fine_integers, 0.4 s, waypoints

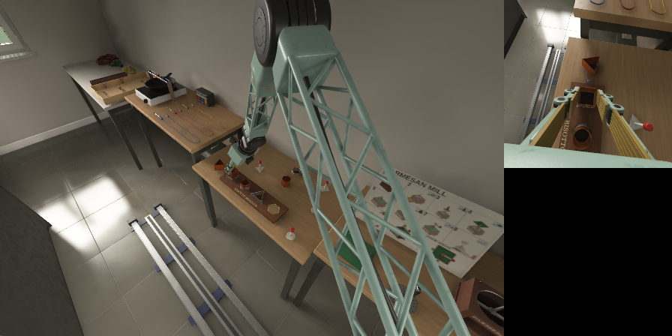R 818 533 92, 24 41 -88, 86 -51 0, 45. Base. Head 14 45. Camera 59 230 889, 69 18 -70, 25 -97 0
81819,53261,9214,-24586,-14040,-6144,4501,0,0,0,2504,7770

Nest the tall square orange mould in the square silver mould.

81785,53248,8279,-24584,-14032,-6172,3828,5,6,-1,2505,7774
